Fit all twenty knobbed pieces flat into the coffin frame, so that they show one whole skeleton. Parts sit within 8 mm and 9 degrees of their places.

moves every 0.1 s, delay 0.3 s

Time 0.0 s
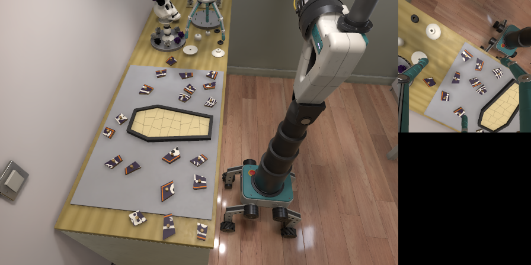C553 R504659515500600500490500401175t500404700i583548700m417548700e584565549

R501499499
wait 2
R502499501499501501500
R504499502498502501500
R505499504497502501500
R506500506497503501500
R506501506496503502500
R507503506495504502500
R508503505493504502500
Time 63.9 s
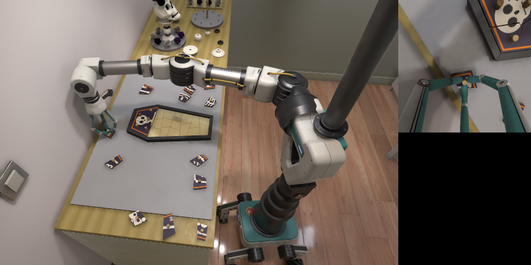C553 R393721419499600500542500409011t500488699i511506700m491505699e483649434

R502496499t500512496i483490493m516490493
R502492499t500513495i482490492m518490492
R505486499t500514495i481489492
R509478500m519490492
R518474502i481489491m519489491
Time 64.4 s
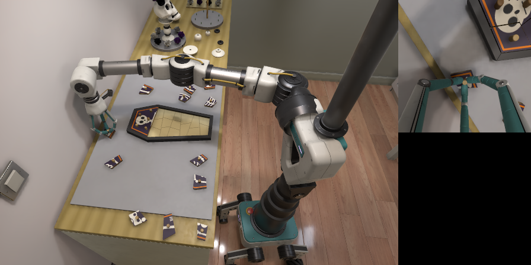C553 R393721419499600500542500409006t500490698i509505699m493504698e483649434

R529474504500499500500
R545479505500498499500
R561486507500497499500t500514495i480488491m520489491
R572493509500497499500t500517493i478487489m523487489
R579496510499497499500t500518493i476486488m524486488
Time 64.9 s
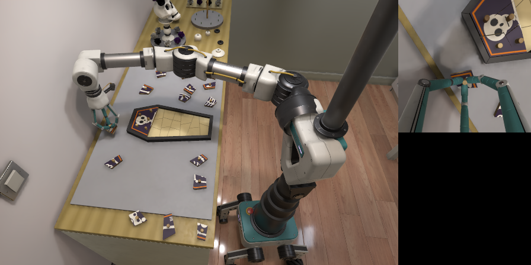C553 R399712420499600500543501410006t500490698i509505699m493504698e485646442

R582498510499497499500
R582499509499496499500t500518493i475486488m525486488
R582499509500496499500
R581499509500496499500e552501543
R581499509500497498500
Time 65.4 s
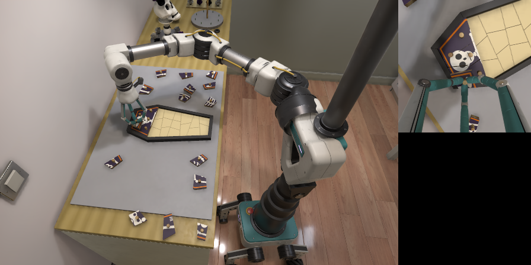C553 R430710424499600500547501412006t500491698i509505699m493504698e503647470

R582499509499497498500
R582499509499497498500
R581499510500496499500
R578499509500496499500
R574499508
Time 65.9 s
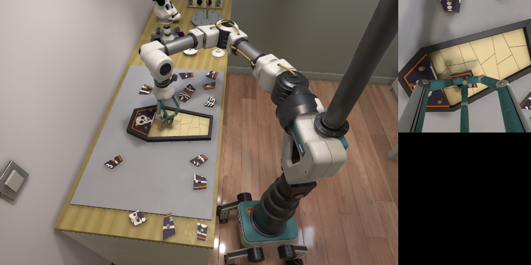C553 R464710429499600500551501414005t500491698i509505699m493504698e525648489

R563502507500498498500
R550507505500498498500
R533510503
R518511501
R508508500
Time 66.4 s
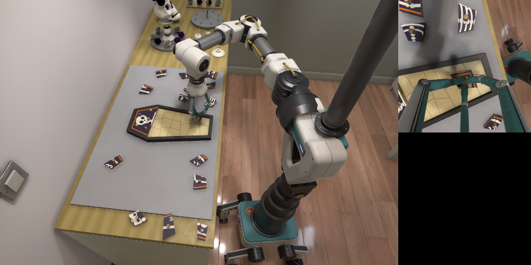C553 R497711433499600500555501417005t500491698i509505699m493504698e554649500

hold
hold
hold
R501499499
hold
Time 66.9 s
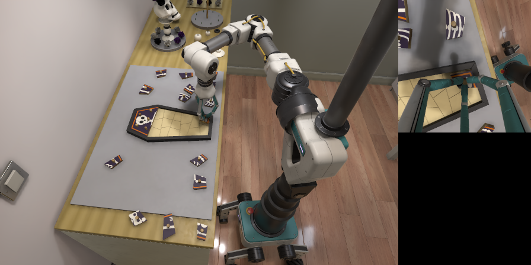C553 R502714434500600500556500417005t500491698i509505699m493504698e558649501

R500499499
R500500499
hold
R500499499
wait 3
R501500499
R500502498500501501500t500517494i476486488
R500504498
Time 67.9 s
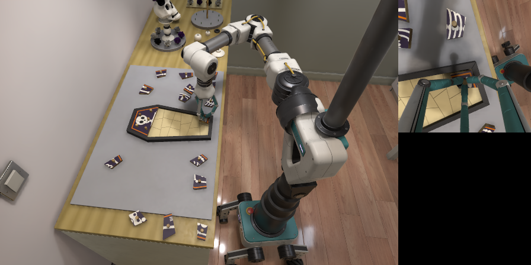C553 R502715434500600500556500417005t500491698i509505699m493504698e558649501

R500506498
R501506499500500500500
R502506500
R502504500t500516494m524487488
R502502500
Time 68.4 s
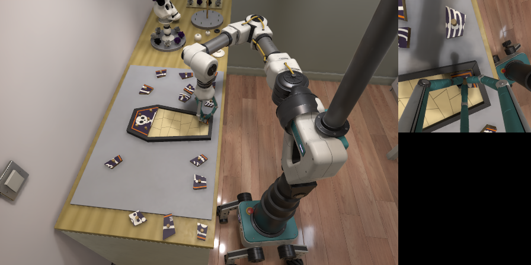C553 R501717433499600500555500417006t500491698i509505699m493504698e558649501

Ri477487489
hold
hold
Rt500508497i488493495m513493495
R501498499t500499500i499500500m500500501
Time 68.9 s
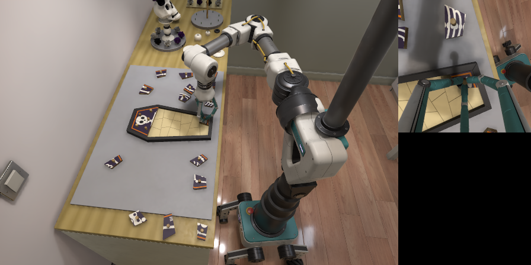C553 R502718434500600500555500417006t500491698i509505699m493504698e559649501

R501497499i501500500m499500500
R501496499t500499500i501501500m499501500
R501493499t500499500i502501500m499501499
R502490500t500498500m498501500
R503485507t500493500i505503500m493504500
R504483518500499500500t500494501
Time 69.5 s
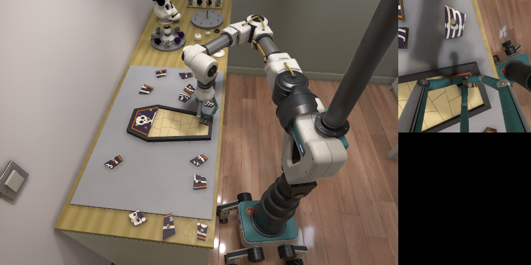C553 R502718434500600500555500417011t500488698i511507699m491505699e559649501

R505486535500498500500e539500505
R508491550500497500500m498502500e552504505
R510496565500497500500t500499500e562503501
R512498575500497500500e564503498
R513499581501497500500e562503496
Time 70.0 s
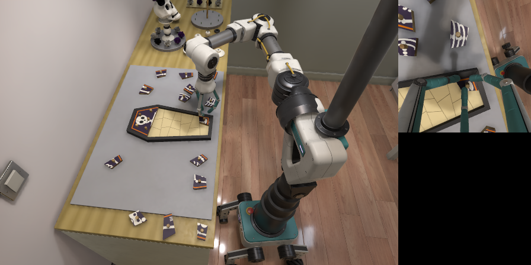C553 R503712441500600500556500417024t500482699i516509699m484509699e564649502

R513499582501496500500
R512499577501496500500
R511501570501496500500
R509505556e520500495
R506510540501498500500e513502497
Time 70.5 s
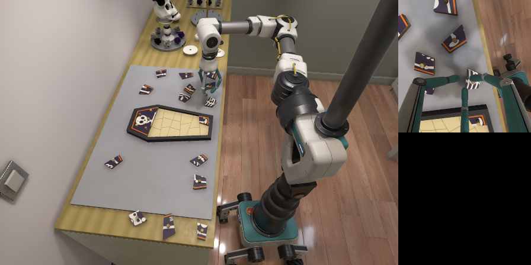C553 R507712474500600499560499420025t500481699i516509699m484510699e590650502

R504512522
R502510510
R502506502
hold
R500500499
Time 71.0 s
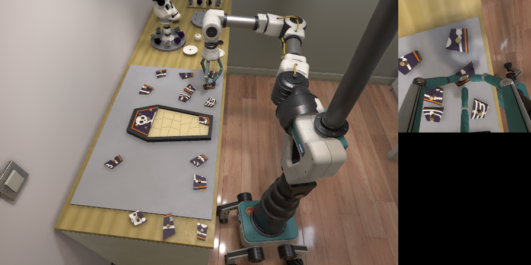C553 R510716495500600499563499422025t500481699i516509699m484510699e599650500

hold
hold
R501503498t500504500i496498500m503498500
R502507498
R502510498t500504500i496498500
R502509499t500504500i496498500m503498500
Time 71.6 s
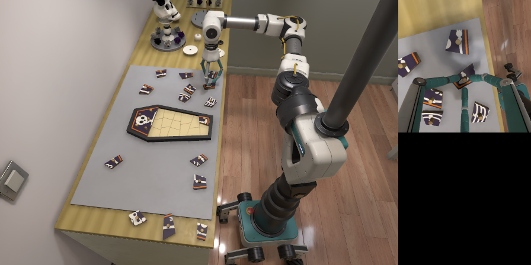C553 R510717495500600500563500422024t500481699i516509699m484510699e599650500

Rt500504500i496498500m503498500
Rt500504500i497498500
R501499499t500501500i500499500m500499500
Rt500511496i486491494m514492495
Rt500516493i479488490m520488491
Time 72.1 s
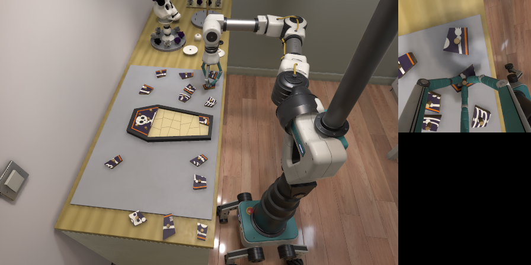C553 R510721495500600500563500422011t500488699i510506699m489506699e600650500

R501497499t500513495i483490493m516491493
R501494499t500513495i482490492m517490492
R501489498t500515494i480488490m520488490
R500481494501497500500t500514495m520488491
R499474488501494500500i480488491
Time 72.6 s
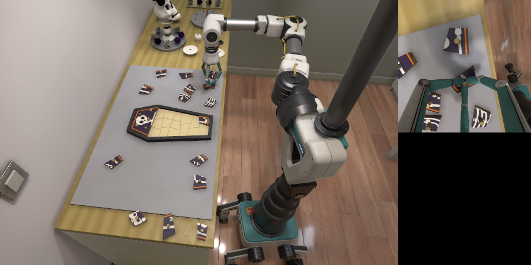C553 R510721495500600500563500422006t500491698i508505699m491505698e600650500

R497473473500487500500e491501502
R495477458500480500500e488503504
R493485440500471500500e479503505
R491491427500464500500e469500506
R491497418500459500500e460499506
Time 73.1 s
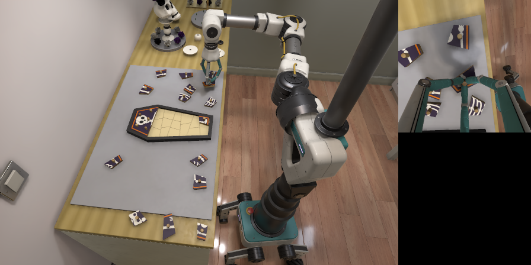C553 R510713490500600500570500429006t500491698i508504698m491505698e598649500

R489498414499457500500e449499505
R490498413499457500500i481489491m519489491
R490498414499457499500t500516494i478488490m522487490
R490499418499459500500
R491500424499462500500
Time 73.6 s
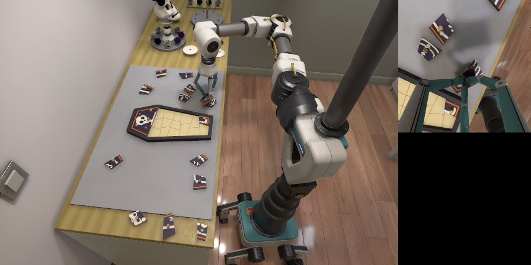C553 R505710454500600501598500483006t500491698i508504698m491505698e577649503

R494504437499469500500
R496508452499477500500
R498511471499486500500
R499511486499493500500
R501507495
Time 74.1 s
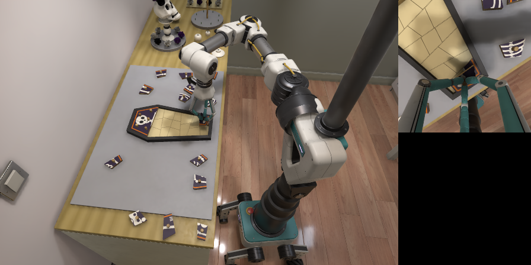C553 R501711426500600501595500532006t500491698i507504698m491505698e551649500

hold
hold
R501499499
hold
Rt500515495i479488490
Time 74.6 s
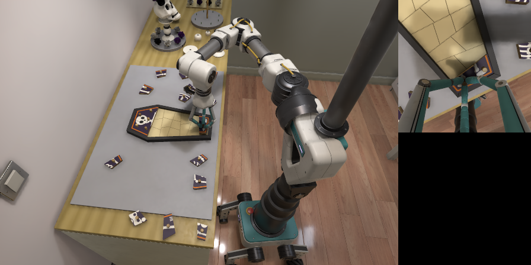C553 R500715421500600500591500540006t500491698i507504698m491505698e543650497

R501501500500498500500
R500503500500497500500
R500505500
R501506500t500514494m521488490
R502506499t500514495i480489491m520488491
R503506499
R503504499
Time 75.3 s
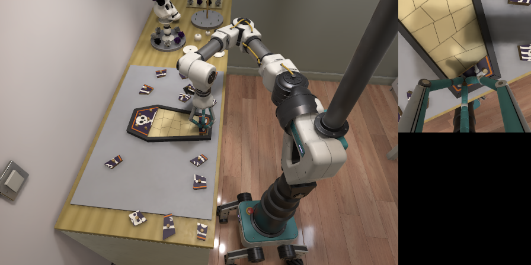C553 R500716421500600500590500543006t500491698i507504698m491505698e543650498

R503502499
hold
hold
hold
Rt500510496i485492493m515491493
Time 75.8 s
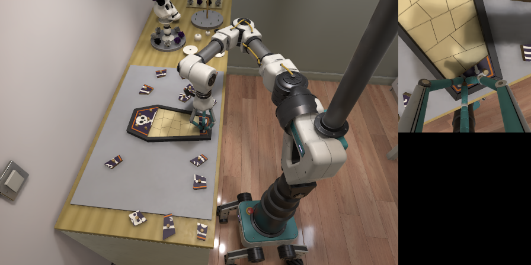C553 R501718421500600499590500543006t500491698i507504698m491505698e544651498

R502498499t500503499i495497498m505497498
Rt500499500i501500500m499500500
R501496499t500499500i501501500m499501500
R501494498t500499500i501501500m499501500
R500491497t500498500i502501500m498501500e501495500
R500487493501502500500t500494500i506503500m495503500
R500483486501505500500t500494500i506503500
R499485473500510500500t500495501i505503501m496502501
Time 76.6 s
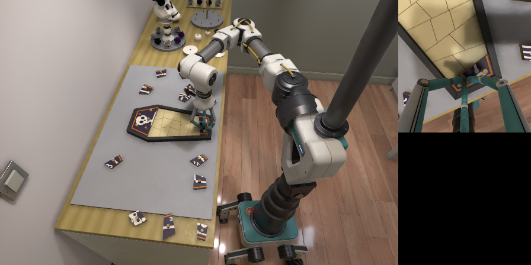C553 R501717421500600499590500543011t500488699i510506699m489506699e544650498

R498490459500516500500m498501501
R497495444500522500500
R496498432500526500500t500499500e431495459
R496499425500529500500
R496499422500531500500
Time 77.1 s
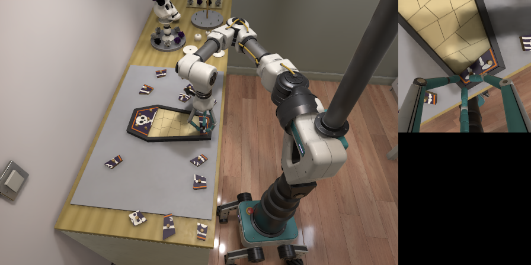C553 R500712411500600500595500530025t500481699i516509700m483509700e529648491

R496499421500532500500
R496499423500531501500e443495432
R497500429500529501500e454494435
R497501439499525501500e467495445
R498506453499519500500
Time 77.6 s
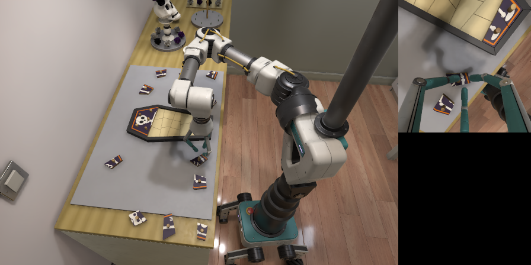C553 R498712380501600501599500487026t500481699i516509700m483509700e497646463

R499511468499513500500
R500513482499508500500
R500510492
R501506497
hold
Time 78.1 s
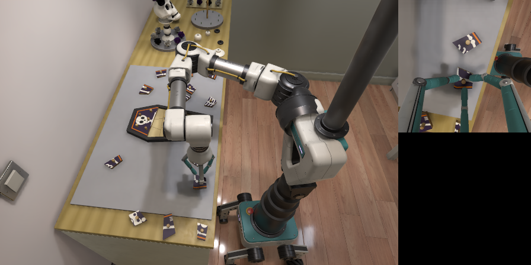C553 R496715358500600501591500458026t500481699i516509700m483509700e486646444

hold
hold
R502503500t500503500i497498500m503499500
R502508500t500505500i495497500m505498500
R501510500m505498500
R501509500t500505500i495497500m505497500
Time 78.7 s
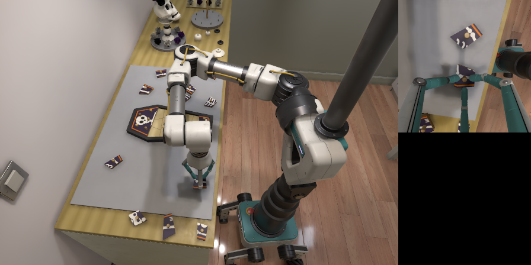C553 R496717356500600500590500456025t500481699i516509700m483509700e486647444

R501505499t500505500m504497500
Rt500505499i493496498m506496498
Rt500514495i482490492m518490492
Rt500519492i475486488m524486488
Rt500516493i480488490m520488490
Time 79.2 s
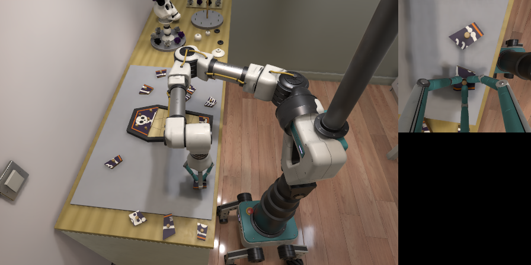C553 R496721357500600500590500456010t500488700i510505700m490506700e486649445

R501498499t500514494i481489491m519488491
R501495499i481488491
R500491500t500516494i478486489m522486489
R499483502t500519493i475485488m525485488
R496477506i474484486m526484487
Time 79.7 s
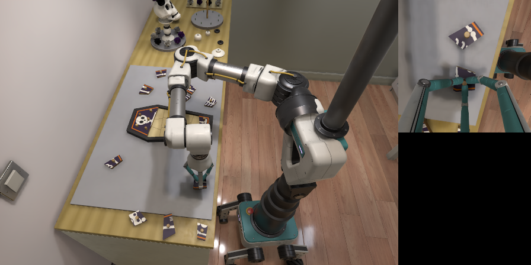C553 R496721357500600500590500456006t500490698i507505699m492505699e486649445

R489474514m525484487
R480477524500501500500i475485488m524485488
R469483537500502500500
R460490548501503500500
R454494555501503500500t500518493i476485488
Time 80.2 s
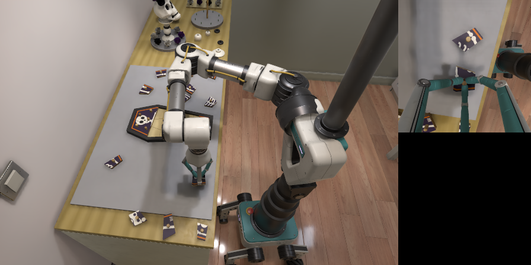C553 R494714359500600500590500456005t500490698i507504699m492505699e488646447

R452497558501503501500
R451498559500503501500t500517493i477486488m523486488e531502540
R451499560500503501500e529501534
R451499560500503501500e526500528
R451499559501503501500t500519493i475485487m524485488
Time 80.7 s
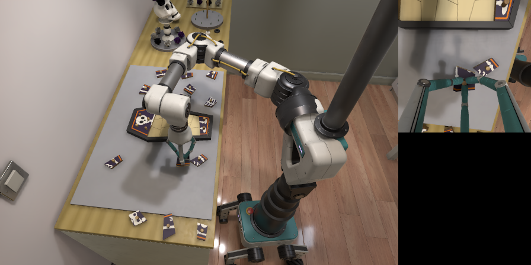C553 R478710379501600500588499453006t500490698i507504699m492505699e498645464

R455500555501503501500i474484486m525484487
R459501550t500520492
R467505540501502500500t500519492
R476509529t500519493i475484487
R486511517
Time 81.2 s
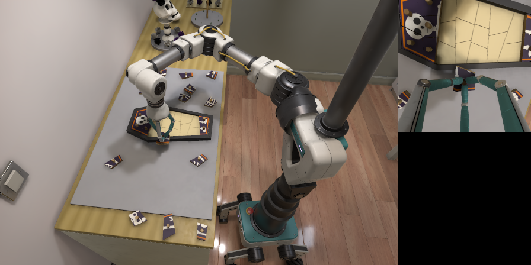C553 R454710407500600500586499448005t500490698i507504699m492505698e509646477

R494509508
R499505502
R501501499500501501500i476485487m524485488
hold
R501499499
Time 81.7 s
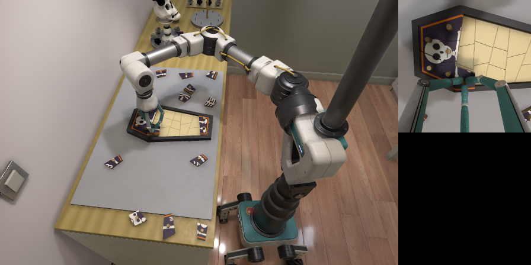C553 R446714417501600500585499447005t500490698i507504699m492505698e510648478

Rt500518493i476485488m523485488
hold
R501500499500501500500
R501502499500502500500
R501504500
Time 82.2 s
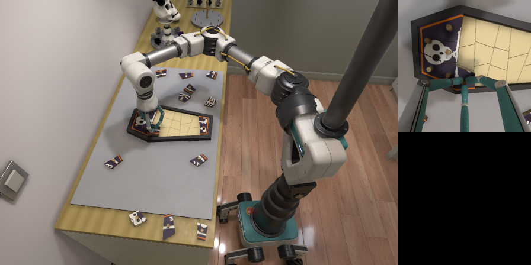C553 R446715417500600500584500447006t500490698i507504699m492505698e510648478

R501506500
R501506499
R501506498
R500504497
R500502497
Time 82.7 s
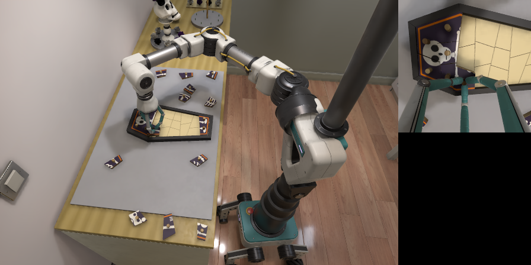C553 R446717418500600500584500445006t500490698i507504699m492505698e511648478

R500500497
hold
hold
hold
Rt500510497i487492495m512492495
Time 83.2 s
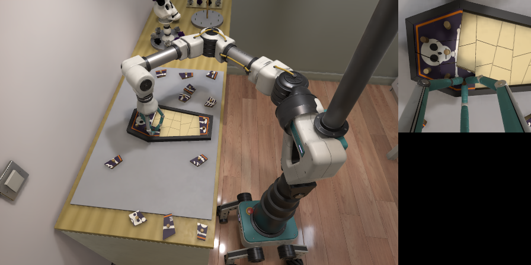C553 R445718417500600500584500445006t500490698i507504699m492505698e510649478

R501498499t500499500i500500501m500500501
R501497499i501500500m499500500
R501496499t500499500i501501500m499501500
R501494499t500499499i501501499m499501499
R500491498t500498499i502501499m498501499
R497486495500503500500t500493500i507504500m494503500
R491483490500506500500t500494501
R481486480500512500500
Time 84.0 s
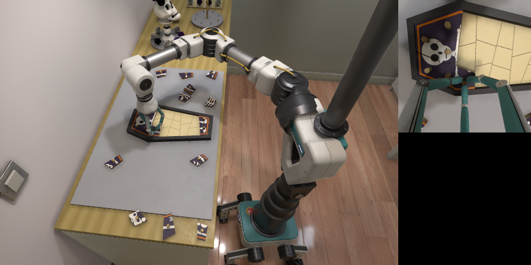C553 R445717417500600500584500445011t500487698i510505699m490506699e510649478

R471490470501518501500t500499501m498501501
R459495460501525500500e463495457
R451497452501530501500e459495447
R446498447500533501500e458496438
R445499446500533501500
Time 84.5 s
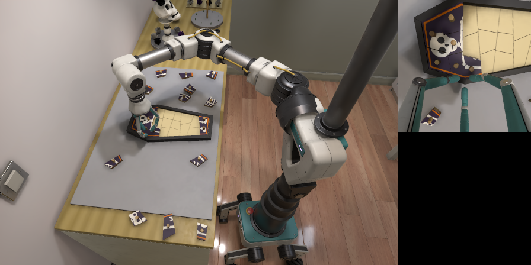C553 R438712410500600500574500433025t500481699i516509699m484509699e504647472

R450499450500531501500
R457501457500527501500
R467506467500521501500
R477511477500515501500
R488513487
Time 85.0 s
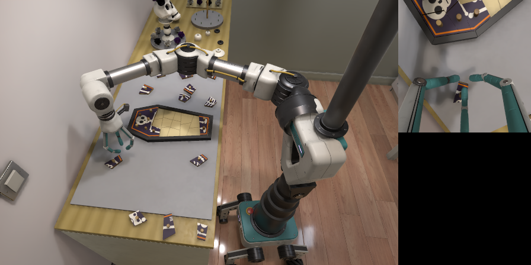C553 R415712389501600500536500407025t500481699i516509699m484509700e487645445

R495511494500504501500
hold
hold
hold
hold
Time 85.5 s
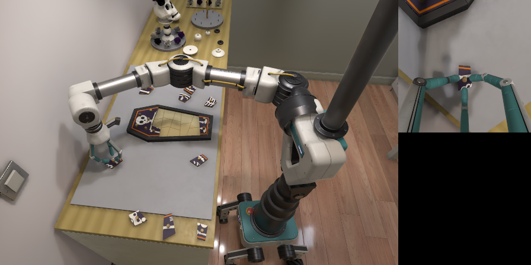C553 R407717381501600500519500402025t500481699i516509699m484509700e481647430

hold
hold
hold
R502498499
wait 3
R501503499t500502500i498499500m503498500
R501508499t500504500i496498500m505497500
R502511499t500504500
R502509499t500504500i496498500m505497500
